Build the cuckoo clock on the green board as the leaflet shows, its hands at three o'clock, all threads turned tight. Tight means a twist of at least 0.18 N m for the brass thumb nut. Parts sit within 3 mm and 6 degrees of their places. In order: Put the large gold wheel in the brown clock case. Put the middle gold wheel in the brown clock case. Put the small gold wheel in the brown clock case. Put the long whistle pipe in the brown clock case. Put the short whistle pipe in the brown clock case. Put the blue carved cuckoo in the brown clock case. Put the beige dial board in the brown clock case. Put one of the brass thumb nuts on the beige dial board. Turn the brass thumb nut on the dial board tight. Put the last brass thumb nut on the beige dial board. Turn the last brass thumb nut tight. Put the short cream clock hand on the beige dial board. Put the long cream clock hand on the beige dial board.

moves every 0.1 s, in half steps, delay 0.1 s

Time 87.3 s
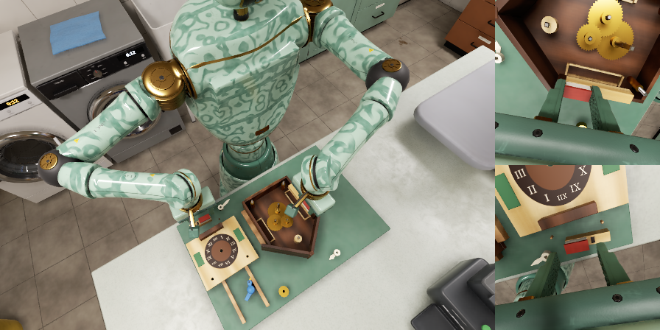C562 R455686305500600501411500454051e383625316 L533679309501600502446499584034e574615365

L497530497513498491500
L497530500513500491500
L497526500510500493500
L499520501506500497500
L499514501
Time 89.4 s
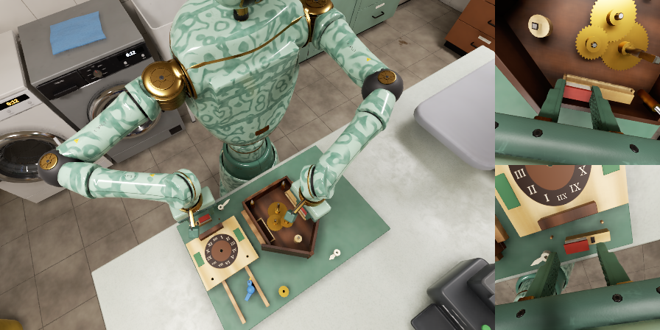C562 R455686305500600501411501454051e384625316 L533690309498600499445500584034e576622366

R501522499 L501486501
R500526500 L500468500
R499524501 L500452500
R499516501 L503444503497498503500
R500508500 L511454509495492510500
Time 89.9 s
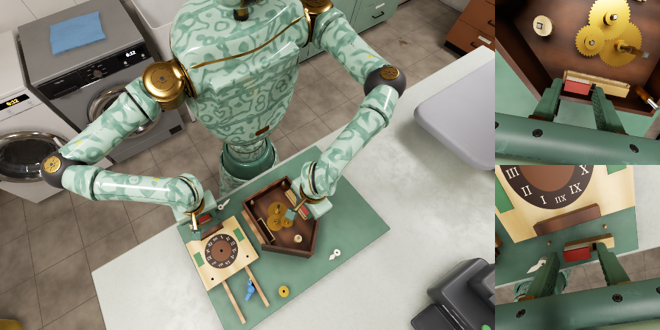C562 R455692305500600501411501454051e384627316 L533681309497600498445500583042e578617367

R501502501499500501460 L526468517489484518500
R501500501499500501460 L544482528480476526500e593532567
R501498501499500499463 L559488535473468533500e612552596
L566494540466462537500
L567500541462460535500
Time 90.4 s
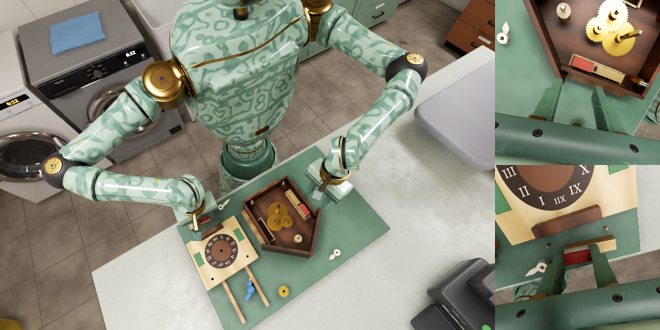C562 R455693305500600500411501454034e384627316 L543676315479596479429500570042e602625387

L563506540462464532500
L555512537466468525500
L538518527474476519500
L522520515483484511500
L510514505491492505500
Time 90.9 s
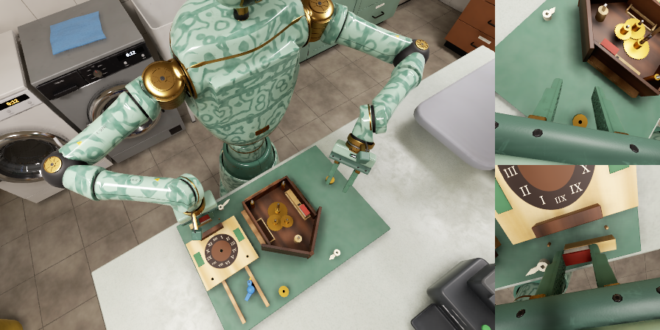C562 R455692305501600500411501454034e384627316 L558679324470578445412499547042e614639416

hold
hold
L499500501
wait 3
L500500500
hold
hold
R500488500
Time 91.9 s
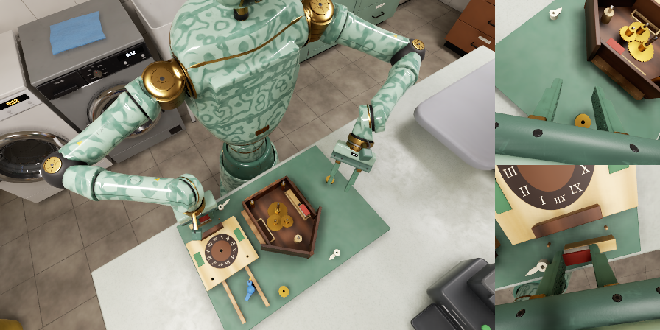C562 R455692305500600500411501454034e384627316 L558681324470576443411499545042e614640417

R501474501500504500500
R510458499500516500500
R522450494501530501500
R540452491501542501500 L500500500
R557458486500550500500
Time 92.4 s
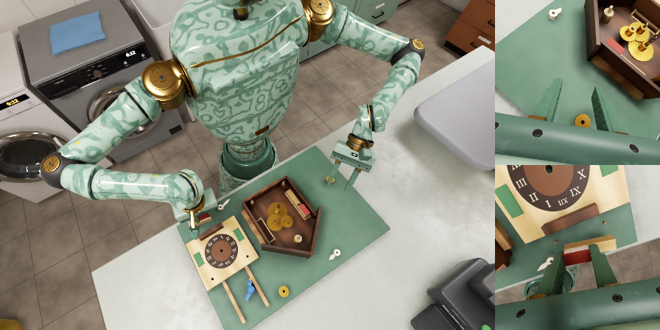C562 R458683304500600500405500468034e388626313 L558680324470576443411499545042e614640416

R569468483500556500500
R573476485500560500500
R572484483500560500500
R572488483499560499500
R572492483499560499500
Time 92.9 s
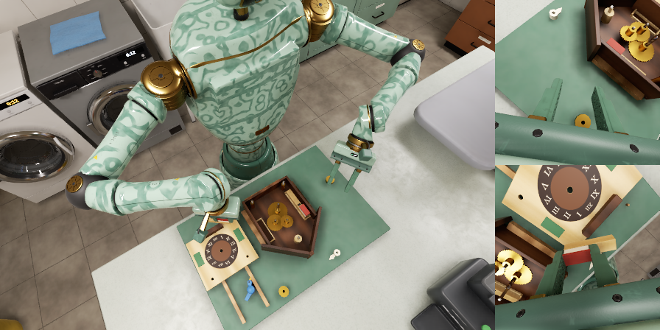C562 R476677299500600501402500521034e407631301 L558681324470576443411499545042e614640416

R572494483500560500500
R572496483500560500500
R572498483499560499500
R570502485499556499500e567506488
R564504487499548499500e561496490
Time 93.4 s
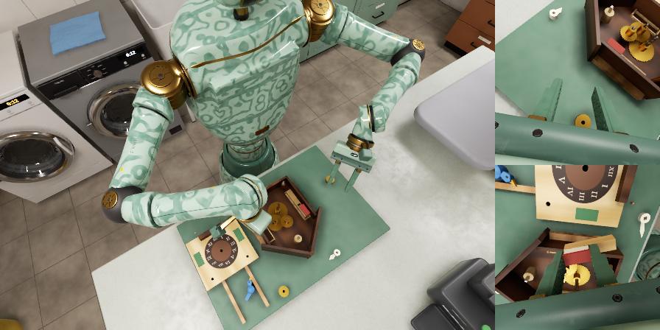C562 R496676295500600500428499570034e427635296 L558681324470576443411499545042e614640416

R547508489499536499500e544502495
R529514496499524499500e524508500
hold
hold
R499500501
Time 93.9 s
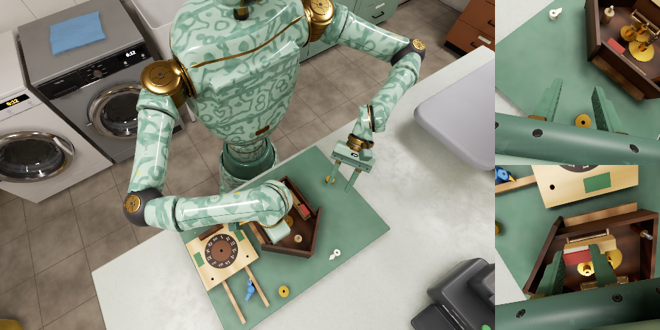C562 R505678293500600500447500585034e433635296 L558681324470576443411499545042e614640416

hold
R500502500501500501500
R500510500501500504500
R501520501499500511500
R501530501501502516500e526488496
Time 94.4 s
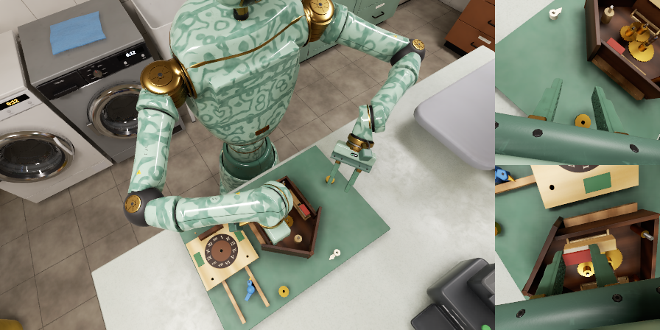C562 R505680293498600500447499585034e435635296 L558681324470576443411499545042e614640416

R501532501499502517500
R500530500499500514500
R499526501499500514500
R499520501
R500514500
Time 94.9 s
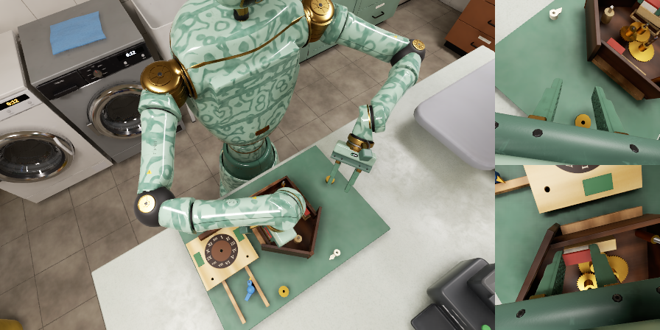C562 R505688293484599500448491585034e442634295 L558681324470576443411499545042e614640416

R501510501e501496499
R503504500e504488499
R504500499
R503498500500500497500
R503500500501500489500
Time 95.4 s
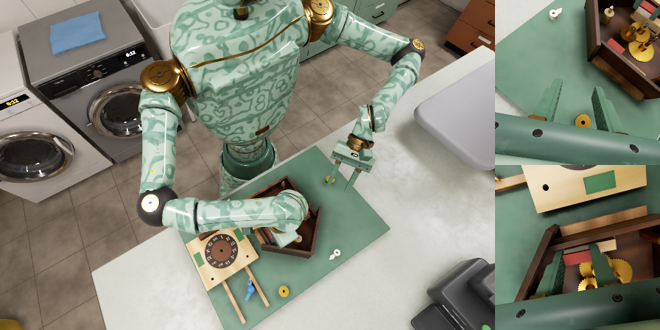C562 R505690293483599500448491585034e442633295 L558681324470576443411499546042e614640416

R500502500501500480500
R497504500500498476500
R496506501500500479500
R496506501501500486500
R496504501
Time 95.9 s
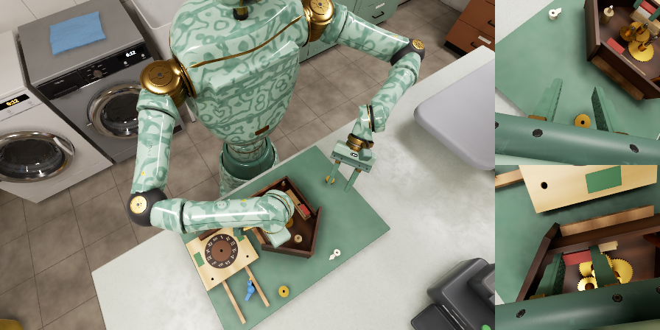C562 R505691293500600500447499585034e432638296 L558681324470576443411499546042e614640416

R497502500500500497500
R499502501
hold
hold
R499502501500500503510
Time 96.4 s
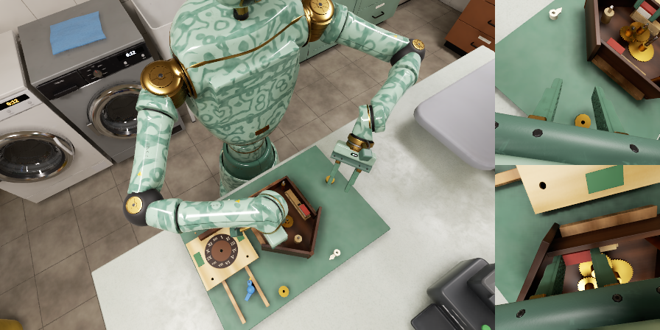C562 R505691293502600501447501585034e431639297 L558681324470576443411499545042e614640416

R499502501500500500508
R497502500500500500500
hold
R499492501
R501478501
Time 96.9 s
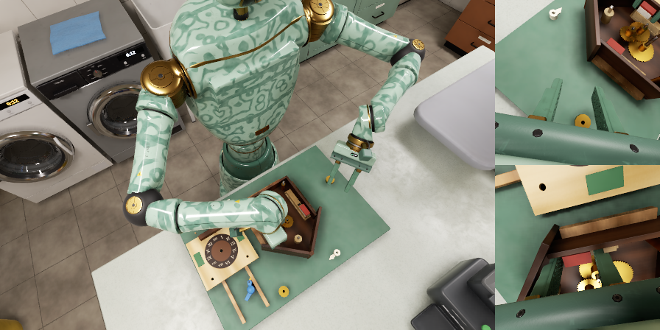C562 R504691293502600500447501585042e431639297 L558681324470576443411499546042e614640416

R500460500
R500444500499498501500
R496446493498494504500
R492458480497486508500
R485474460491474514500
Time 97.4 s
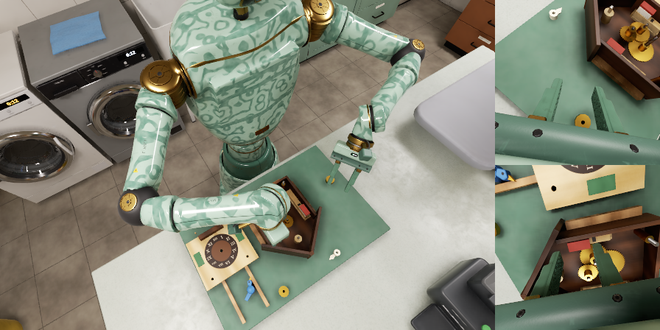C562 R503679291499600499443500582042e432631295 L558681324470576443411499545042e614640416

R477484437484464518500
R471492424481454520500
R469498415476448522500
R467504411471446521500
R467510411468444518500
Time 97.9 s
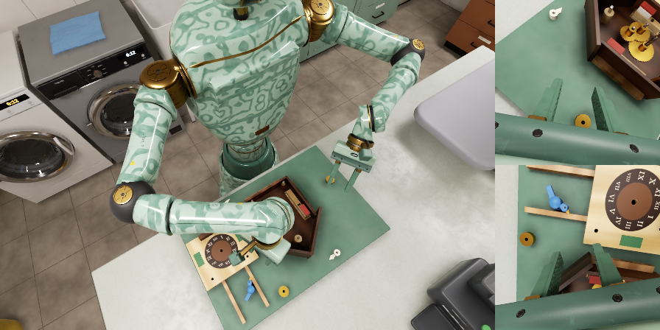C562 R496678270486596477414500551042e433621294 L558681324470576443411499545042e614640416

R470520419468448516500
R475528431471456510500e470498503
R482534451478466506500e473504503
R490534474486476502500e479514503
R496526490490486501500
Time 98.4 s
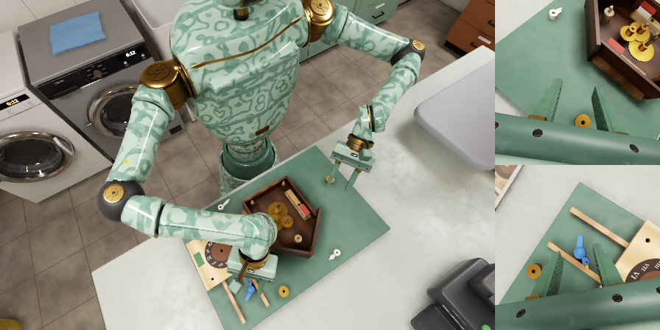C562 R491685255491588453401499517042e427622294 L558681324470576443411499545042e614640416

R499512499494494500500
hold
hold
hold
R500506500
R500512500
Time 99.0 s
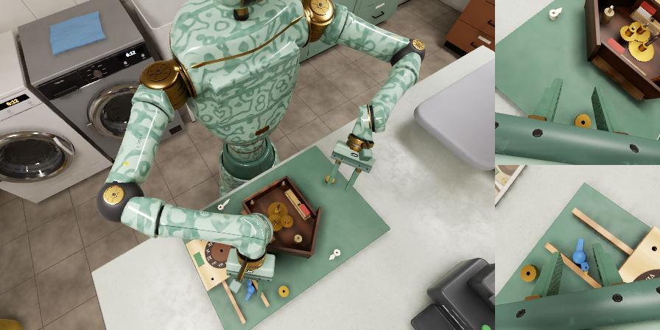C562 R491687254492587450401499514042e426623295 L558681324470576443411499545042e614640416

R501520501
R501524501501500499500
R500522500
R500518500
hold
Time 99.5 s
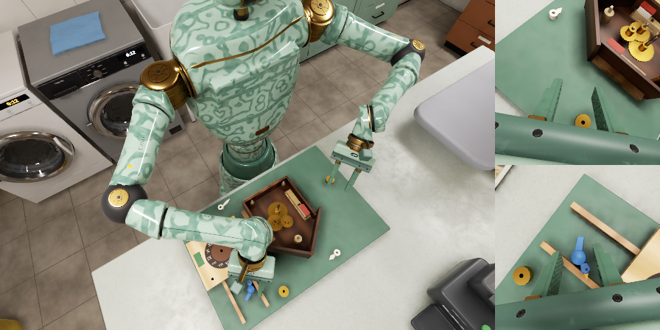C562 R491693254493587451401500514042e427626295 L558681324470576443411499545042e614640416

hold
R499498501
R499500501500500500460
R499500501500500500460
R500500500500500500470
hold
